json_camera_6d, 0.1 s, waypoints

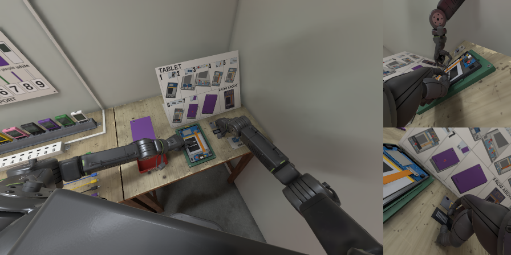R 144 20 778, -1 55 83, -32 -79 52, 15, tips 14 20 90, 14 58 92, 5 38 53, -9 36 47, -19 35 43. L -40 100 714, 30 38 87, -78 63 -1, 0, tips 27 -66 79, 24 -92 102, 5 -34 53, -8 -31 49, -19 -31 46. Base. Head 13 54. Camera 642, 0 -58 -81
{"right": {"position": [0.144, 0.020, 0.778], "rotation": [-0.949, 0.257, -0.185, -0.316, -0.792, 0.523], "gripper": 0.015, "thumb": [0.014, 0.020, 0.090], "index": [0.014, 0.058, 0.092], "middle": [0.005, 0.038, 0.053], "ring": [-0.009, 0.036, 0.047], "little": [-0.019, 0.035, 0.043]}, "left": {"position": [-0.040, 0.100, 0.714], "rotation": [0.552, 0.677, -0.487, -0.778, 0.628, -0.009], "gripper": 0.000, "thumb": [0.027, -0.066, 0.079], "index": [0.024, -0.092, 0.102], "middle": [0.005, -0.034, 0.053], "ring": [-0.008, -0.031, 0.049], "little": [-0.019, -0.031, 0.046]}, "base": [0.000, 0.000, 0.000], "head": [0.225, 0.950]}

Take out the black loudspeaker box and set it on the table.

{"right": {"position": [0.144, 0.020, 0.779], "rotation": [-0.949, 0.256, -0.185, -0.316, -0.791, 0.523], "gripper": 0.020, "thumb": [0.014, 0.016, 0.091], "index": [0.014, 0.059, 0.092], "middle": [0.005, 0.037, 0.054], "ring": [-0.009, 0.037, 0.046], "little": [-0.018, 0.035, 0.043]}, "left": {"position": [-0.042, 0.104, 0.720], "rotation": [0.551, 0.680, -0.483, -0.790, 0.611, -0.041], "gripper": 0.000, "thumb": [0.027, -0.066, 0.079], "index": [0.022, -0.073, 0.107], "middle": [0.005, -0.034, 0.054], "ring": [-0.008, -0.031, 0.050], "little": [-0.019, -0.031, 0.046]}, "base": [0.000, 0.000, 0.001], "head": [0.215, 0.952]}
